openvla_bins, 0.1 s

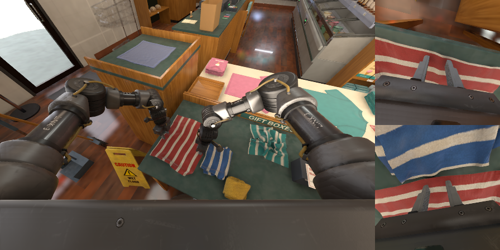R 83 144 733, -5 56 83, -41 74 -53, 36. L -141 61 793, 5 60 80, 42 -74 53, 36. Base. Head 0 54. Camera 1502, 0 -58 -81

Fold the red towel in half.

128 129 129 128 128 128 84 128 129 129 128 128 128 83 128 128 128 128 128
